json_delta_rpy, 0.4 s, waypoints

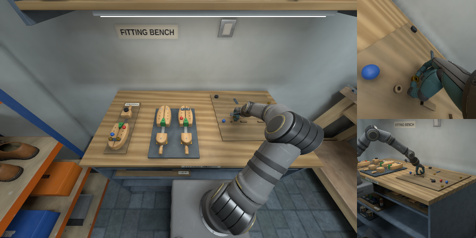R 552 -210 8, -1 0 -100, 98 -19 -1, 6, tips 15 25 90, 15 51 91, 6 37 60. Base. Head 0 49. Camera 17 158 622, 65 0 -76, 0 -100 0

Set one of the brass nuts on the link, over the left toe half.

{"arm": {"position": {"x": -0.1, "y": 1.1, "z": 8.3}, "grip": 0.00, "thumb": {"thumb_x": 0.0, "thumb_y": 4.1, "thumb_z": -0.9}, "index": {"index_x": 0.8, "index_y": -5.1, "index_z": -1.2}, "middle": {"middle_x": 0.0, "middle_y": 0.0, "middle_z": -4.7}}}
